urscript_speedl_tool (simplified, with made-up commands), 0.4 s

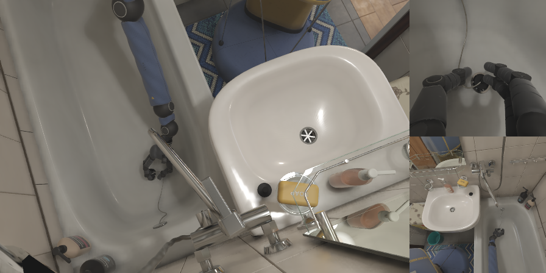R -243 1644 168, -31 64 -70, -94 -32 13, 25, tips 0 -24 177, 15 22 178, -15 23 178. Camera 1880, -1 98 21, 100 1 0

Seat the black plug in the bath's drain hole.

speedl(in_tool([-0.033, -0.015, 0.028, 0.00, 0.00, 0.00]), a=5)
rq_move(214)
set_thumb([0.000, 0.000, 0.000])
set_index([0.000, 0.000, 0.000])
set_middle([0.000, 0.000, 0.000])
